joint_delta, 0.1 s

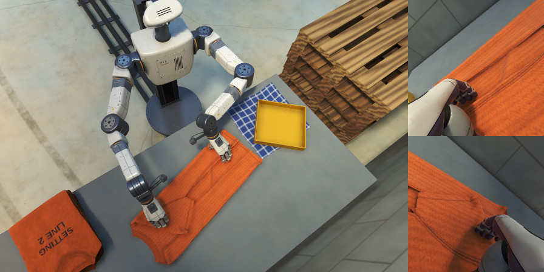R joints 88 32 -72 37 77 -62 -2, 789 -363 820, 0 0 -100, 100 9 0, 80, tips 15 0 124, 21 94 125, 4 95 125, -13 94 122, -27 94 108. L joints 95 11 -91 78 59 -87 85, 655 4 817, -1 0 -100, -95 -30 1, 80, tips 15 1 125, 21 -94 125, 4 -94 125, -13 -95 122, -28 -95 107. Torso joints 475. Base. Camera 991 -267 2006, -35 20 -91, 45 89 2

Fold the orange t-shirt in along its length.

R498500500499501499499499t500500500i500499500m500499500r500500500l500502499 L498499498500497502502499t501501500i500500500m500500500r500501500l500501500 B500500500
